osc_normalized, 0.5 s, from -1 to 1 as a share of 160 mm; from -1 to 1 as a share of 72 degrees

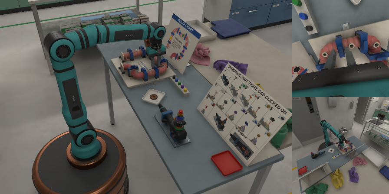R 576 -93 950, 0 0 -100, -94 34 0, 28. Base. Camera -420 -1108 1848, 52 58 -63, 74 -67 0

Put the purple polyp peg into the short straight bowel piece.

[0.046, -0.474, 0.039, 0.002, -0.001, -0.226, 0.49, 0.000, 0.000, 0.000]
